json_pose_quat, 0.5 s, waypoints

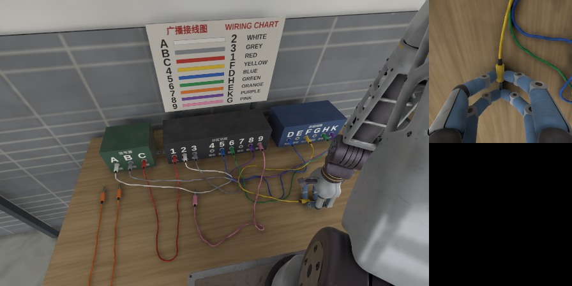R 506 -209 15, 0 0 -100, 100 -6 0, 8, tips 19 -12 146, 18 12 146, -18 6 144, -18 -6 144. Base. Head -10 47. Camera 251 176 637, 67 -12 -73, -17 -99 0
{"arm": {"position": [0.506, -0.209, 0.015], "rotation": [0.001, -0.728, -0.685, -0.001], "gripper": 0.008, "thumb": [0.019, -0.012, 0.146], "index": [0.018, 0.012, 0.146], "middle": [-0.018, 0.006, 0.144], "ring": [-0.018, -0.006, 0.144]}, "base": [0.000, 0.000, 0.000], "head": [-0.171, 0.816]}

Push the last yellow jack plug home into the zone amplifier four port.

{"arm": {"position": [0.504, -0.219, 0.015], "rotation": [0.000, -0.730, -0.684, -0.001], "gripper": 0.011, "thumb": [0.019, -0.014, 0.146], "index": [0.018, 0.013, 0.146], "middle": [-0.018, 0.008, 0.143], "ring": [-0.018, -0.008, 0.143]}, "head": [-0.157, 0.822]}
